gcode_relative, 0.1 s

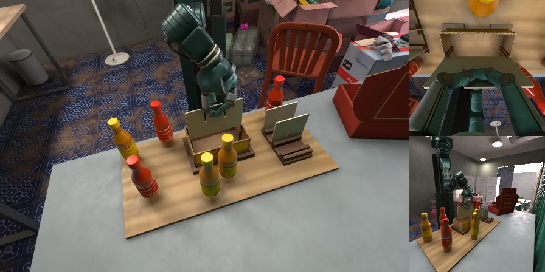R 464 100 989, -3 -3 -100, -13 -99 4, 0, tips 0 -7 151, 6 3 152, -9 5 153. Base. Camera 913 137 1398, -65 -12 -75, -8 99 -8

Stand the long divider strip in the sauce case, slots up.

G91 G1 X-0.1 Y0.5 Z-6.1 A0.0 B0.0 C0.0 S28.5
